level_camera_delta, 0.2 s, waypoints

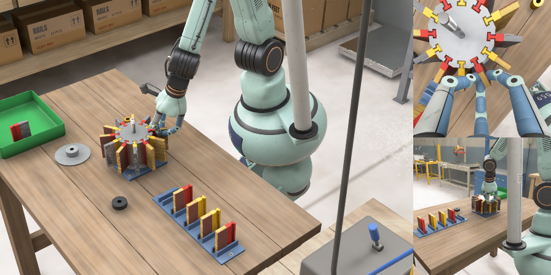R -135 1009 1383, -28 96 7, 73 17 67, 7, tips 0 -11 145, 15 8 147, -7 0 144. Base. Camera 1120, 0 60 80, 100 0 0

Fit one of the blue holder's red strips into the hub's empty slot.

R501505500500500500493t500505497i486490491m512501494 B500500500
